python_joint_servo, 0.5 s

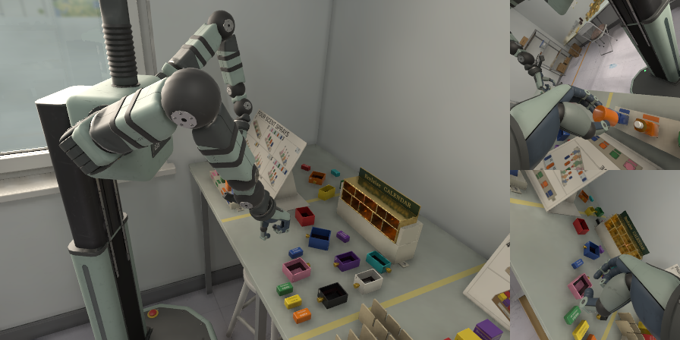R joints 125 23 23 121 1 15 -57, 448 -95 140, -1 -1 -100, 70 72 -1, 12, tips 14 22 91, 14 57 91, 6 37 63, -8 34 56. L joints 147 32 -35 130 -25 -33 -131, 279 297 162, 0 -1 -100, 7 100 -1, 23, tips 13 -22 104, 20 -58 105, 5 -57 105, -9 -35 47. Torso joints 816. Base. Camera 465 -818 708, -9 88 -46, 99 11 2
right.servo_j([2.181, 0.396, 0.397, 2.119, 0.026, 0.269, -0.991])
right.gripper.move(0.012)
right.move_thumb(0.014, 0.022, 0.091)
right.move_index(0.014, 0.057, 0.091)
right.move_middle(0.006, 0.037, 0.063)
right.move_ring(-0.008, 0.034, 0.056)
left.servo_j([2.567, 0.555, -0.609, 2.260, -0.437, -0.579, -2.280])
left.gripper.move(0.023)
left.move_thumb(0.013, -0.022, 0.104)
left.move_index(0.020, -0.058, 0.105)
left.move_middle(0.005, -0.057, 0.105)
left.move_ring(-0.009, -0.035, 0.047)
torso.move(0.816)
base.move(0.000, 0.000, 0.000)

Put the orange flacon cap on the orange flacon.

right.servo_j([2.182, 0.396, 0.397, 2.121, 0.026, 0.271, -0.991])
right.move_thumb(0.014, 0.021, 0.091)
right.move_ring(-0.008, 0.034, 0.055)
left.servo_j([2.480, 0.540, -0.650, 2.200, -0.420, -0.665, -2.495])
left.gripper.move(0.008)
left.move_thumb(0.013, -0.032, 0.102)
left.move_index(0.020, -0.052, 0.104)
left.move_middle(0.006, -0.054, 0.104)
left.move_ring(-0.009, -0.036, 0.047)
